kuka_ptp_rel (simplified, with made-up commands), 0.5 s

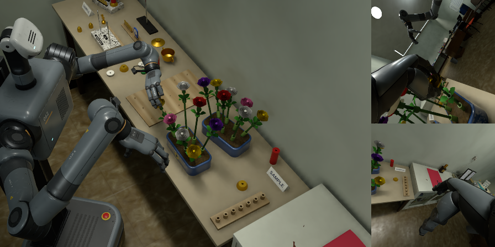R joints 67 74 -24 110 -103 100 -135, 500 -176 1260, 0 0 -100, 100 0 0, 96, tips 17 -13 122, 29 106 123, 6 107 125, -18 107 121. L joints -19 36 29 124 113 -80 -83, 415 296 998, 46 -46 -76, -6 84 -55, 39, tips 17 -20 124, 26 -76 125, 6 -76 125, -14 -43 56. Torso joints 698. Base. Camera 758 -931 2333, -12 64 -76, 98 19 1

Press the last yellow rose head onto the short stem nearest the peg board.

R: PTP_REL {A1 -0.05, A2 0.07, A3 0.06, A4 0.05, A5 0.05, A6 -0.01, A7 0.00}
L: PTP_REL {A1 0.08, A2 -0.07, A3 -0.26, A4 -0.23, A5 -0.17, A6 0.05, A7 -0.25}
L: GRIP(23.8)
